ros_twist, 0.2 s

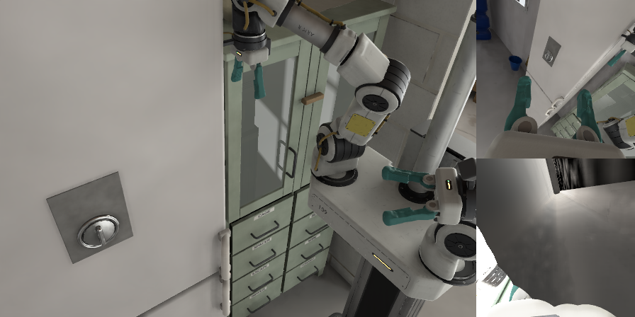R 308 -256 1576, 0 0 -100, 0 -100 0, 72. L 320 136 1576, 64 -73 -23, -73 -68 13, 72. Camera 764 368 2010, -44 -63 -64, -83 56 1

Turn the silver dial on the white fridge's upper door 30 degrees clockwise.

right_twist: {linear: {x: -0.002, y: 0.000, z: 0.000}, angular: {x: 0.00, y: 0.00, z: 0.00}}
right_gripper: {position: 0.072}
left_twist: {linear: {x: 0.115, y: -0.094, z: -0.076}, angular: {x: -0.34, y: 0.32, z: -0.01}}
left_gripper: {position: 0.072}
